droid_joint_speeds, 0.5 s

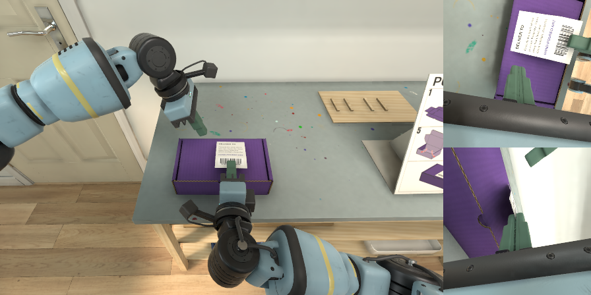R joints 56 16 -77 118 -44 -90 -17, 480 -22 102, 98 -2 -18, 18 0 98, 0. L joints 105 24 -78 80 92 -78 -36, 571 51 133, -1 -37 -93, -100 0 1, 0. Torso joints 420. Base. Head 0 50. Camera 184 0 523, 64 0 -76, 0 -100 0

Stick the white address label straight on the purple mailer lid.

[-0.04, 0.00, -0.04, -0.07, -0.05, 0.03, 0.08, 0.97, 0.00, 0.00, 0.00, 0.00, 0.00, 0.00, 0.00, 0.96, 0.000, 0.000, 0.000, 0.000, 0.00, 0.00]
